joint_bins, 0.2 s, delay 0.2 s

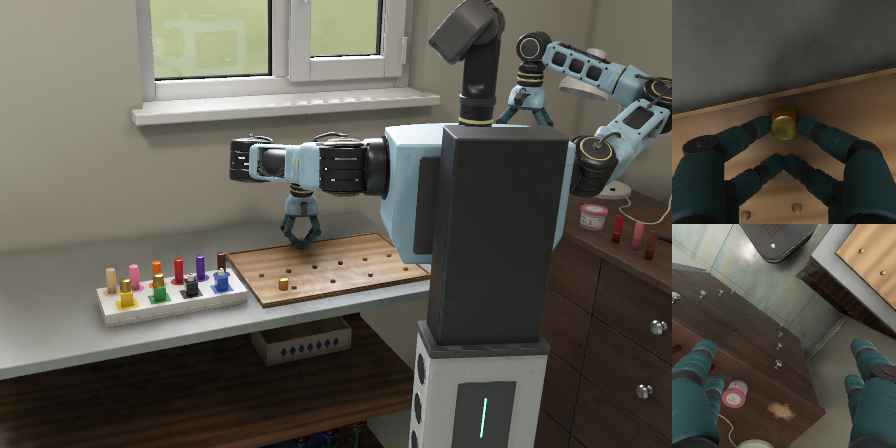R joints 121 57 -95 106 113 -106 -3, 422 -240 1121, 0 0 -100, 57 82 0, 112, tips 19 -66 131, 19 66 131, -19 66 131, -19 -66 131. L joints 78 44 -94 74 85 -76 126, 548 278 813, -1 0 -100, 9 -100 0, 17, tips 19 17 130, 19 -17 130, -19 -6 126, -19 6 126. Torso joints 675. Base. Camera -1201 407 1552, 92 -12 -36, -11 -99 3

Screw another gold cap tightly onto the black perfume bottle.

128 129 128 129 128 129 128 255 128 128 128 128 128 128 128 128 128 128 128 128 139 136 132 141 131 115 133 5 128 128 128 128 128 128 128 128 128 128 128 128 130 128 128 128
